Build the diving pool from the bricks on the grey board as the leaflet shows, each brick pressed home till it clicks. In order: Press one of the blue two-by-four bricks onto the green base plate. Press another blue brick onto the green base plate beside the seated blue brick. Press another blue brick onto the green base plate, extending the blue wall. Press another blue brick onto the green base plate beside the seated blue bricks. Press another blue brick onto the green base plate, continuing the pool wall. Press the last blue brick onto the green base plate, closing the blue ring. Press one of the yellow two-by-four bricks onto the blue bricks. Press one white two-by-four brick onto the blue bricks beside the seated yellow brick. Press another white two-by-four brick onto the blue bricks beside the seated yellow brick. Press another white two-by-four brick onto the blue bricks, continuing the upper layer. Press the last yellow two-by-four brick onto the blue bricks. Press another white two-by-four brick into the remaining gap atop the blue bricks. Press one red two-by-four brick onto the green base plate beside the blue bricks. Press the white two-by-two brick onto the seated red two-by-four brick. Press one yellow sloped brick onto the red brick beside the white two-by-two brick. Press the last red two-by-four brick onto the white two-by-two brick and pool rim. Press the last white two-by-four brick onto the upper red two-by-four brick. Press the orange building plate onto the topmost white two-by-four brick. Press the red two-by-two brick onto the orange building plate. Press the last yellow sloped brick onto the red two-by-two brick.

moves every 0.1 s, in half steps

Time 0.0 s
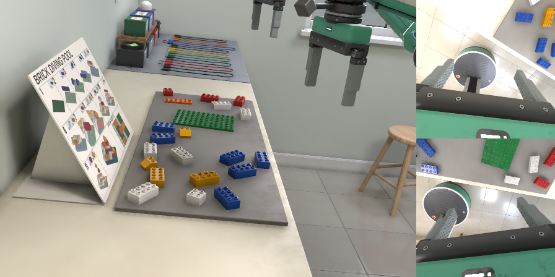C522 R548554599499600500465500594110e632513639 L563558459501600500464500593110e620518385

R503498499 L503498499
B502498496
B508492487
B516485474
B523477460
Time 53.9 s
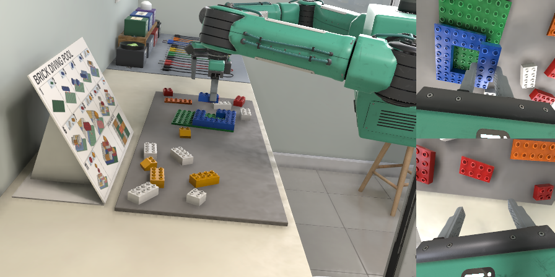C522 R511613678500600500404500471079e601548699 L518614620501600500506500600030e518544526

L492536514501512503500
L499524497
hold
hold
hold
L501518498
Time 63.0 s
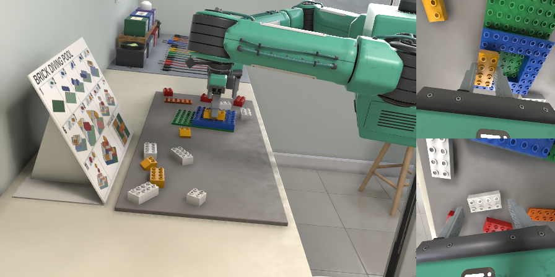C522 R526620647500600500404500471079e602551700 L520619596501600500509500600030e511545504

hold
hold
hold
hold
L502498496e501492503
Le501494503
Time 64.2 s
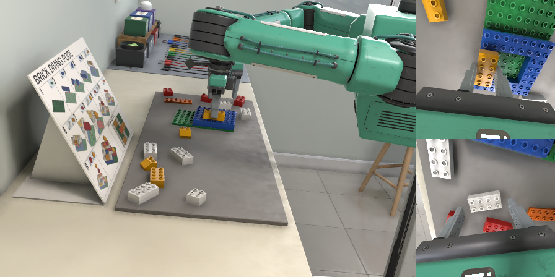C522 R526620647499600500404499471079e602551700 L520620596501600500509500600030e511544504

L504508495
L507500494
L503500499
L497502503
R501506498 L497508501
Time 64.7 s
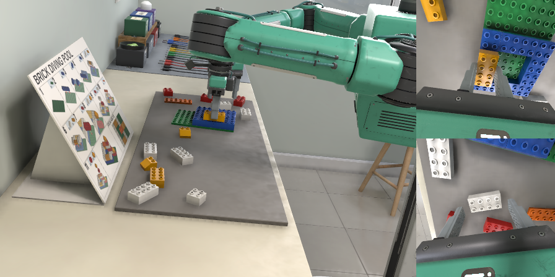C522 R526620647499600500404499471079e602551700 L520620596501600500509500600030e511545505

R501516498 L502518496
R503526499 L502532495
R501530498 L502540495
R500524500 L502520495
R498516499 L502500495498500499500
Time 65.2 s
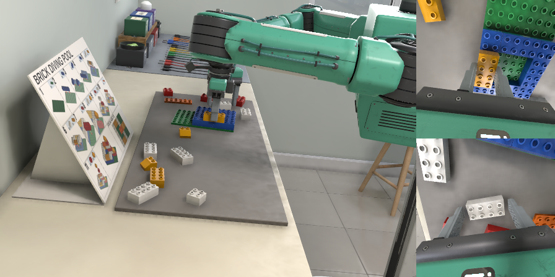C522 R526627648499600500404499471079e602554699 L520622596500600501509499600030e511546505

L502494496
hold
hold
L503496497
hold
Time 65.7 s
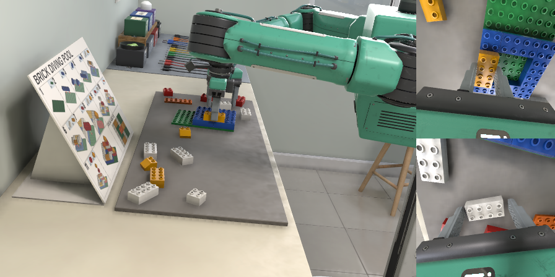C522 R526628648499600500404499471079e602555699 L521622596500600500509500600030e511545505

hold
R503498499500500500460 L501496498500500500516
R503498499500500500460
R501498498500500500460
R502498496500500500490
R502496496500500500490 L502496496
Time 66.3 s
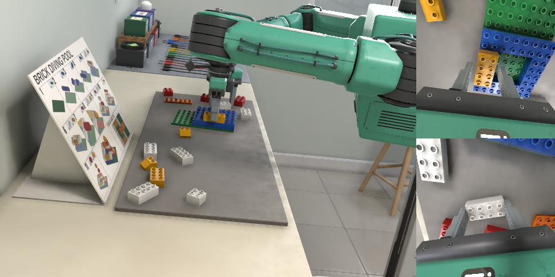C522 R526628648499600500404499471063e602555699 L520621596500600500509500600046e511545505

R502488490500508500490e491492496 L501482498
R504476482500520500500e487486494 L502460496502498501500
R506464463500538500500 L498432484502490501500
R508460449500556500500 L490410467500480500500
R509460441500564500500 L481420439500462500500
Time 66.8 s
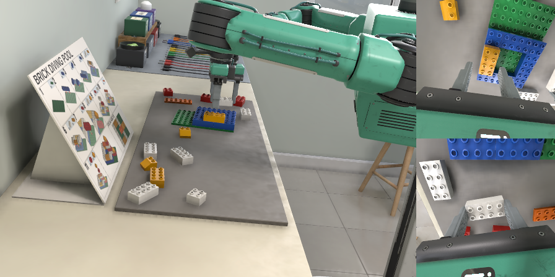C522 R527621641499600500400499498063e599552698 L519608593500600500501500600046e511538500

R510466439501566498500 L474446412500446500500
R510468439501566498500e465490485 L469470397500438500500
R509470441500566500500e465486480 L466484395500434500527
R509472441500566500500e468488484 L468496396500434500500
R510476443500568500500e462492477 L469502397498434499500
